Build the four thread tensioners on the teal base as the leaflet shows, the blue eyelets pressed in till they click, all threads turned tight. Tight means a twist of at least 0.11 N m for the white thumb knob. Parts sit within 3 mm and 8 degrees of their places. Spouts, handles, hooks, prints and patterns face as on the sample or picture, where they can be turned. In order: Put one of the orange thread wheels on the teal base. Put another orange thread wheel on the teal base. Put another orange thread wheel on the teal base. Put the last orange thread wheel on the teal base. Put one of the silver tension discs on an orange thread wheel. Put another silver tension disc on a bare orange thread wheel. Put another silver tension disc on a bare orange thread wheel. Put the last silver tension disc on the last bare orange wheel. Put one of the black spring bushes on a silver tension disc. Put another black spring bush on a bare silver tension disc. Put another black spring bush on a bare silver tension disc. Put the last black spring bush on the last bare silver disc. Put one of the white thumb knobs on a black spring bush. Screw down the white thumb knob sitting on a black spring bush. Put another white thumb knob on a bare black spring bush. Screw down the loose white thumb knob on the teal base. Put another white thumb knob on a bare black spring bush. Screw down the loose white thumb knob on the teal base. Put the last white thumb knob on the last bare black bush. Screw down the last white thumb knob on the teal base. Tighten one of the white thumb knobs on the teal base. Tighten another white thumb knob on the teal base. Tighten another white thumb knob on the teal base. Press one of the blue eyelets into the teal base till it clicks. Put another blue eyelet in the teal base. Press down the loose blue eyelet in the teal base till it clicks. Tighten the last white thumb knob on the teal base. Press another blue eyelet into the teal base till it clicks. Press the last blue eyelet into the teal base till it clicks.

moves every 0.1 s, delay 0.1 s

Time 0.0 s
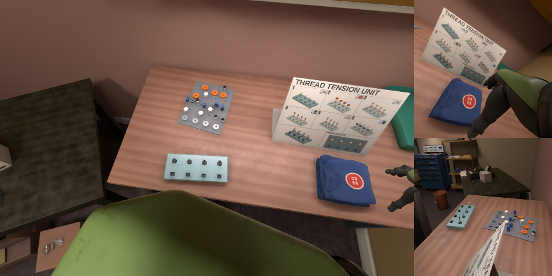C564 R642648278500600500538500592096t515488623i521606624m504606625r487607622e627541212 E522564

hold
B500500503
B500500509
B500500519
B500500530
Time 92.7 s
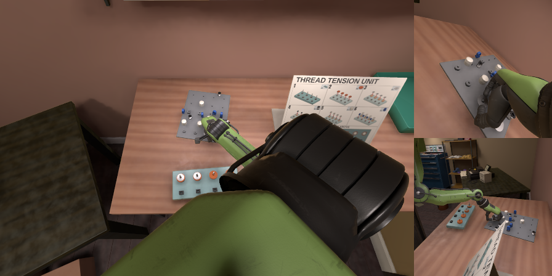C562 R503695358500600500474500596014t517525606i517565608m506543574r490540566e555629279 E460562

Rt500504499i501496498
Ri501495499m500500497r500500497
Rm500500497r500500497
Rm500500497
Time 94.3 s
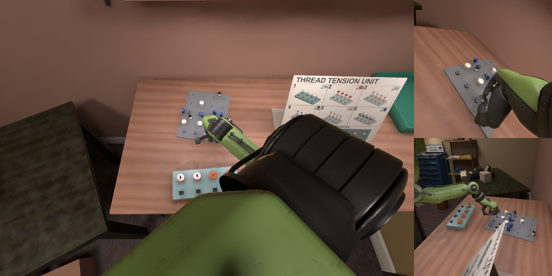C562 R504683350500600500473500596012t517527607i518565608m506544564r490542557e561628276 E460562

R505489456500491500500
R505490455500490500500
R504491455500490500500
R504491455500490500500
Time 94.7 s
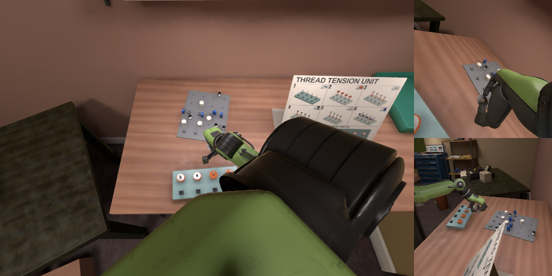C562 R507678329500600500458500591012t517527607i518565608m506544564r490542557e573623259 E460562

R505491455500490500500
R505492458499491500500
R504495463499492500500
R502499473500494500500
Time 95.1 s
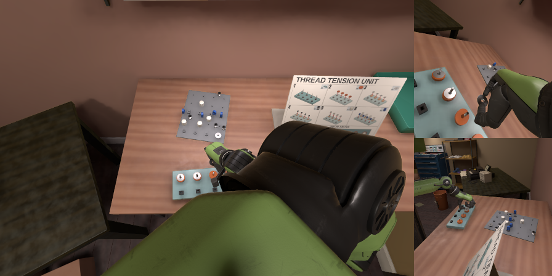C562 R509674312500600500446500584012t517527607i518565608m506544564r490542557e579617246 E460562

R501503483500497500500
R500504491500499500500
R500503496
R500501499500500500500
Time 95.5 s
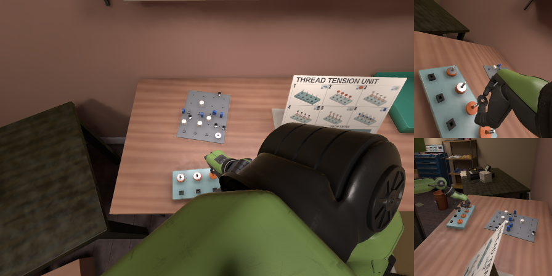C562 R509675307500600500443500582012t517527607i518565608m506544564r490542557e579615241 E460562

hold
hold
R500504500
R500508500
R499508500
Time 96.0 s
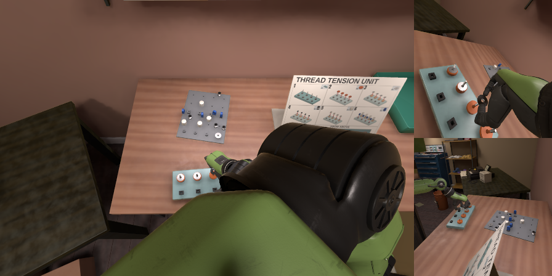C562 R509677307500600500443500582012t517527607i518565608m506544564r490542557e579615241 E460562

R499507500
R500506500
R500504500
R500503500
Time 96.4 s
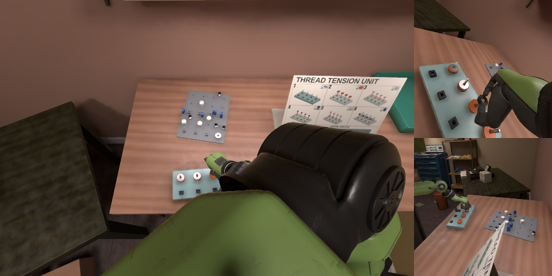C562 R509680307500600500443500582012t517527607i518565608m506544564r490542557e578616240 E460562

R500503500
hold
hold
hold
R500506500
